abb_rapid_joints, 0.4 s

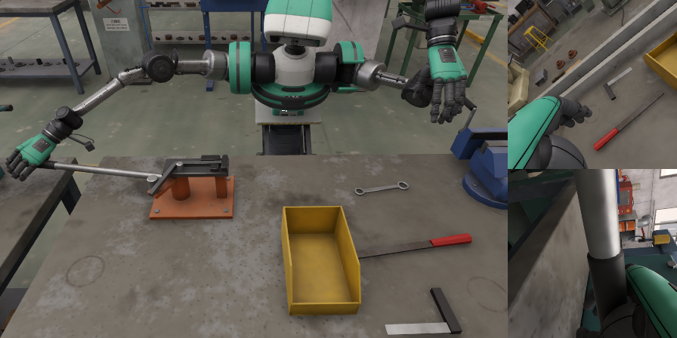R joints -40 122 -26 43 -110 -15 -134, 484 -877 48, 9 -70 -71, 98 -6 19, 21, tips 16 29 125, 21 65 125, 4 65 125, -12 65 122, -27 68 109. L joints 104 38 -34 86 57 -115 26, 568 264 326, 0 0 -100, -100 0 0, 96, tips 15 12 123, 21 -106 124, 4 -106 125, -13 -107 122, -28 -104 102. Torso joints 162. Camera 1270 -168 707, -77 1 -64, 1 100 0
T_ROB_R: MoveAbsJ [-40.4,121.6,-25.7,42.5,-110.2,-15.4,-133.6], vmax, fine, tool0;
T_ROB_R: g_MoveTo 21.1;
T_ROB_R: Set_thumb [15.5,28.9,124.6];
T_ROB_R: Set_index [21.4,65.0,125.1];
T_ROB_R: Set_middle [4.2,64.9,125.3];
T_ROB_R: Set_ring [-12.4,64.9,121.7];
T_ROB_R: Set_little [-27.3,67.7,109.2];
T_ROB_L: MoveAbsJ [104.1,38.3,-34.2,85.8,56.6,-115.1,26.1], vmax, fine, tool0;
T_ROB_L: g_MoveTo 96.0;
T_ROB_L: Set_thumb [15.1,12.0,123.1];
T_ROB_L: Set_index [21.1,-105.7,124.2];
T_ROB_L: Set_middle [4.0,-106.2,125.3];
T_ROB_L: Set_ring [-12.5,-106.9,121.5];
T_ROB_L: Set_little [-28.1,-104.4,102.2];
Set_torso [162.0];

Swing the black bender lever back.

T_ROB_R: MoveAbsJ [-42.2,124.1,-25.7,43.1,-109.7,-12.3,-131.2], vmax, fine, tool0;
T_ROB_R: g_MoveTo 6.5;
T_ROB_R: Set_thumb [16.6,33.8,123.9];
T_ROB_R: Set_index [21.4,64.3,125.1];
T_ROB_R: Set_middle [4.2,65.1,125.4];
T_ROB_R: Set_ring [-12.5,64.8,121.7];
T_ROB_R: Set_little [-27.0,67.0,109.2];
T_ROB_L: MoveAbsJ [104.2,38.0,-34.5,85.0,56.4,-114.7,25.7], vmax, fine, tool0;
